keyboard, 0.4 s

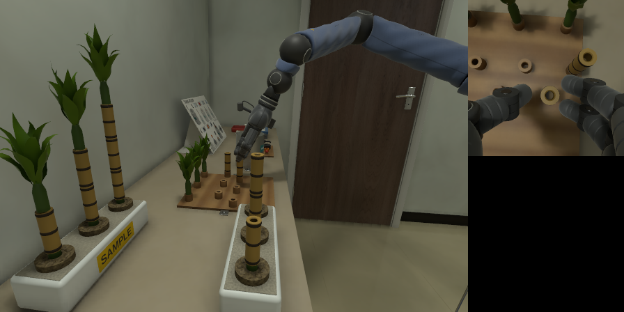R 27 232 782, -43 90 5, 12 0 99, 31, tips 0 -27 176, 15 26 178, -15 27 178. Base. Camera 344, 0 29 96, 100 -1 0

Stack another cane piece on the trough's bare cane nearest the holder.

> f19 w2
